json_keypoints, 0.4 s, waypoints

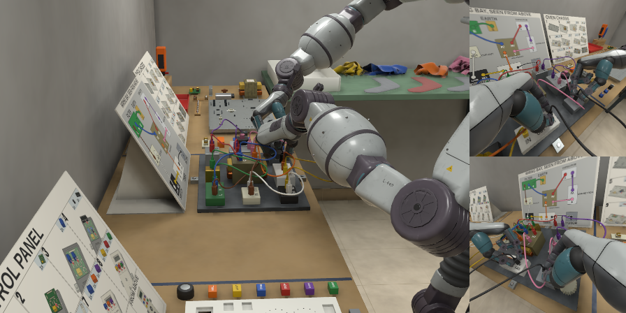R 463 -399 77, -23 66 -72, 97 17 -16, 0, tips 21 45 153, 25 72 155, 9 56 79. L 465 -272 75, -25 -50 -83, -94 34 7, 0, tips 22 -44 153, 25 -71 155, 9 -56 79. Base. Camera 658 1147 582, -4 -94 -34, -100 5 0
{"right": {"points": [491.4, -477.4, 162.9, 453.8, -400.3, 78.3, 473.2, -397.0, 75.0], "thumb": [21.2, 44.9, 153.2], "index": [24.7, 72.4, 155.2], "middle": [9.0, 55.8, 79.0]}, "left": {"points": [494.4, -212.3, 174.7, 455.5, -269.0, 75.9, 474.3, -275.8, 74.4], "thumb": [21.6, -44.3, 152.6], "index": [25.1, -70.7, 154.5], "middle": [8.8, -55.5, 78.7]}, "base": [0.0, 0.0, 0.000]}

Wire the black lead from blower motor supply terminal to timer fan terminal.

{"right": {"points": [491.2, -476.4, 155.1, 453.7, -399.5, 70.4, 473.1, -396.2, 67.2], "thumb": [22.4, 54.8, 150.4], "index": [25.8, 61.8, 152.2], "middle": [8.9, 55.7, 79.4]}, "left": {"points": [494.2, -213.1, 166.6, 455.3, -269.9, 67.8, 474.1, -276.7, 66.4], "thumb": [23.1, -59.1, 147.7], "index": [26.4, -55.2, 149.3], "middle": [8.8, -55.6, 78.7]}, "base": [0.1, 0.1, 0.000]}
